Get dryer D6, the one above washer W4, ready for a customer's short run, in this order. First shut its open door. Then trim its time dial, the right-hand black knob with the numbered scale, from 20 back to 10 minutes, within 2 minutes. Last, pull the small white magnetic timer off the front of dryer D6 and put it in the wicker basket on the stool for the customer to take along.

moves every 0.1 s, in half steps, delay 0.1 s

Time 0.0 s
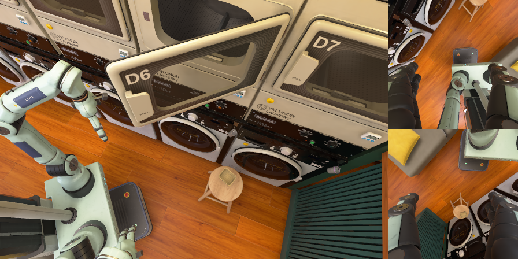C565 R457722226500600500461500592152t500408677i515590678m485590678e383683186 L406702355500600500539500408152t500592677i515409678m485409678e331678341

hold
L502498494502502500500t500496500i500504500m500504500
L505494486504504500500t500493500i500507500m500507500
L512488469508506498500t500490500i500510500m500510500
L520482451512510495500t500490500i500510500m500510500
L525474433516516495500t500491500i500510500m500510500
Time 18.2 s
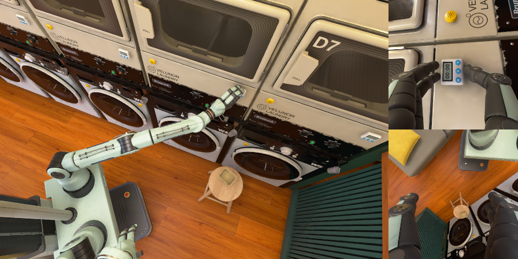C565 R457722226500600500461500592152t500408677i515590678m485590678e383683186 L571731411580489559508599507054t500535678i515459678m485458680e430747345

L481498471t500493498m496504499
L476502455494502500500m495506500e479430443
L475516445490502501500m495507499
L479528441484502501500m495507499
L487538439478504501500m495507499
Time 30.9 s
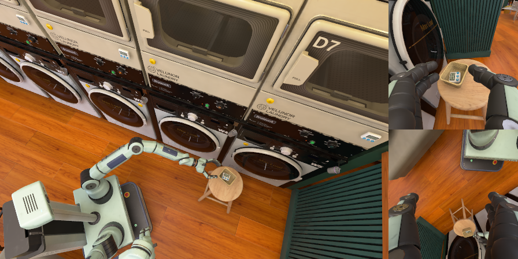C565 R457810226500600500461500592152t500408677i515590678m485590678e383771186 L560894347590538479474509404068t500546677i515455678m485455678e417832374

done
